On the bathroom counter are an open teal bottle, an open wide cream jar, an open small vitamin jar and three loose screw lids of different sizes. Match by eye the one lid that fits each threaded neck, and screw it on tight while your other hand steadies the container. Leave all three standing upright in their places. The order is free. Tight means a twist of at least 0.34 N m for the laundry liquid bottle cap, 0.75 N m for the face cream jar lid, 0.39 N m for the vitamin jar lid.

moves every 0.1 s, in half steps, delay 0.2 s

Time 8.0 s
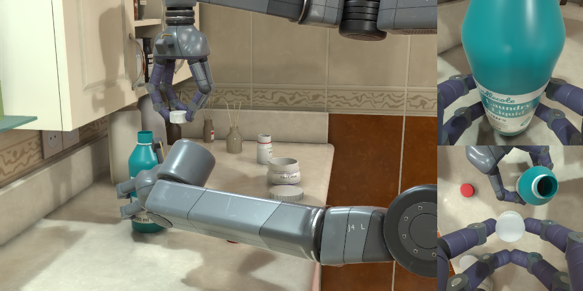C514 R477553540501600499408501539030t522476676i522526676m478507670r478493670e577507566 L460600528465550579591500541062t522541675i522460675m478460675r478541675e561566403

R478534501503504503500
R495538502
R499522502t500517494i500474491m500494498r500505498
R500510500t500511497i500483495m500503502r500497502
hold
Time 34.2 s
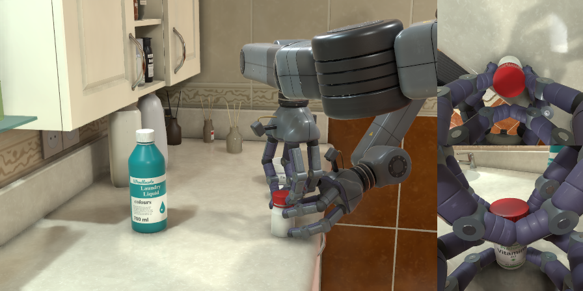C514 R531607518412530464462500592034t522474675i522527674m478528675r478472675e643506584 L534594520500600500465500594035t522525675i522472676m478494670r478507670e539520414

Ri501457480m501455478r501546475 L498500482498600499500
Ri501457480m501455478r501546475 L493500483500598500500
Ri502457480m501455478r501546475 L490500486501596498500
Ri502457480m501455478r501546475 L488500487499596497500
Ri502457480m501455478r501546475 L487500489498594499500
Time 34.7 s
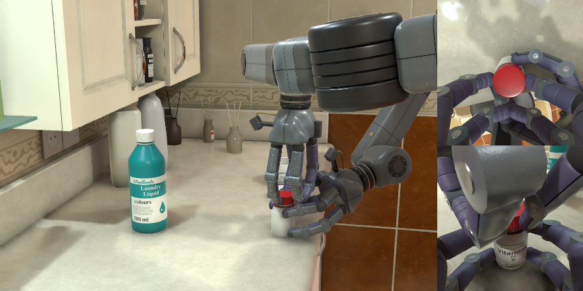C514 R531607518412531464462500592034t522474675i522527674m478528675r478472675e643506584 L534594515499600500557501582034t522525675i522472676m478494670r478507670e537517410

Ri502457480m501455478r501546475 L486500491500588500500
Ri502457480m502455478r501546475 L487500495500578500500
Ri502457480m502455478r501546475 L489500496500568500500
Ri502457480m502455478r501546475 L490500499500560500500
Ri502457480m502455478r501546475 L491500501500552500500
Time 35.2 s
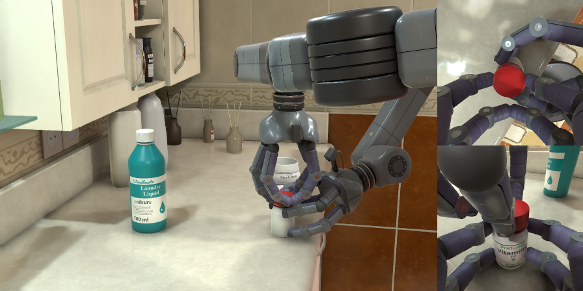C514 R531607518412531464462500592034t522474675i522527675m478528675r478472675e643506584 L530594513500600500599500511034t522525675i522472676m478494670r478507670e536516408

Ri502457480m502455478r501546475 L493500502500546500500
Ri502457480m502455478r502546475 L494500500500538500500
Ri502457480m502455478r502546475 L496500501500530500500
Ri502458481m502455478r502546475 L496500501500524500500
R501498498499496502500i502458481m502456479r502546475 L498500499500518500500
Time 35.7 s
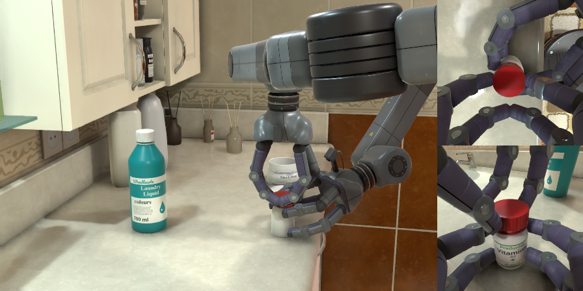C514 R531607518412531464462500593033t522474675i522527674m478528675r478472675e643506584 L528594513500600500593500464034t523525675i522472676m478494670r478507670e536515408

Ri502458481m502456479r502547475
Ri502458481m502456479r502547475 L500500500
Ri502458481m502456479r502547474
Ri502458481m502456479r502547474
Ri502458481m502456479r502547474 Lt499480492i500530489m500517491r500483491
